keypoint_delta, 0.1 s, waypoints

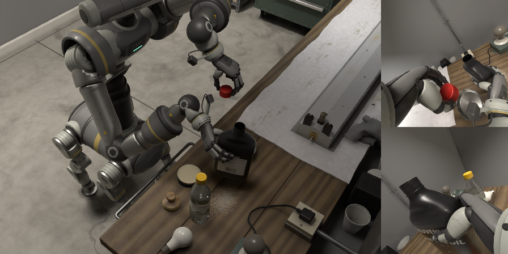R 141 926 770, 90 35 -25, -27 0 -96, 51, tips 11 6 105, 17 70 105, 2 70 105, -11 71 102, -23 74 92. L 118 785 887, 0 100 0, -94 0 35, 33, tips 13 -16 104, 20 -62 105, 6 -62 105, -8 -36 47, -18 -35 43. Camera 1106, 1 73 68, 100 -1 0

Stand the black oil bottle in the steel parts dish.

R487498506489498554530498577t506538490i500479495m501486497r501495500l500500500 L501500499512500494487500506t501490498i499505499m500503499r500500500l500500500
